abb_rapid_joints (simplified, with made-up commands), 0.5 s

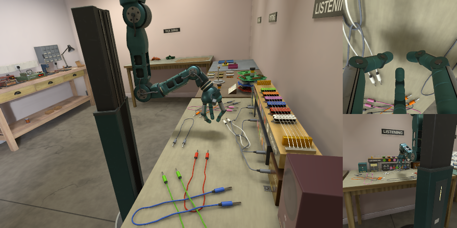R joints 7 -9 124 -14 -74 -158, 387 -61 95, 7 1 -100, -87 48 -6, 29, tips 0 -23 153, 20 11 153, -20 11 153. Torso joints 811. Base. Camera 258 -956 505, -7 92 -38, 99 4 -10
MoveAbsJ [7.0,-9.5,124.3,-13.7,-73.5,-158.2], v10, fine, tool0;
g_MoveTo 28.7;
Set_thumb [0.0,-22.8,152.6];
Set_index [19.6,11.3,152.8];
Set_middle [-19.6,11.3,152.6];
Set_torso [811.3];
Set_base [0.0,0.0,0.0];

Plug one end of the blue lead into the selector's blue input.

MoveAbsJ [6.9,-9.3,124.0,-13.7,-73.5,-158.1], v300, fine, tool0;
g_MoveTo 28.8;
Set_thumb [0.0,-22.3,152.9];
Set_index [19.6,11.0,152.9];
Set_middle [-20.0,12.1,152.6];
Set_base [-137.4,2.9,-2.6];
